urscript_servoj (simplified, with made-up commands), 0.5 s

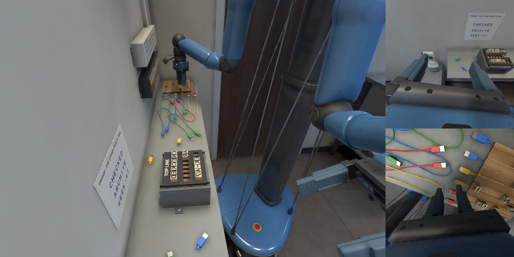R joints 64 -2 110 6 -113 108, 241 -496 96, 5 11 -99, 17 -98 -10, 30. L joints 67 2 119 67 -101 109, 402 455 292, 84 -33 -42, -43 -89 -16, 94. Torso joints 803. Base. Camera 620 515 552, -32 -74 -59, -91 42 -3
right: servoj([1.1132, -0.0299, 1.9180, 0.0989, -1.9635, 1.8903])
right: rq_move(173)
left: servoj([1.1680, 0.0316, 2.0764, 1.1777, -1.7640, 1.9005])
left: rq_move(0)
set_torso([0.803])
set_base([0.000, 0.000, 0.0000])

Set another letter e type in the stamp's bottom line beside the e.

right: servoj([1.3328, 0.1408, 1.6913, 0.0225, -1.8565, 1.8371])
left: servoj([1.1668, 0.0309, 2.0778, 1.1765, -1.7630, 1.9012])
set_base([0.000, 0.000, -0.0001])
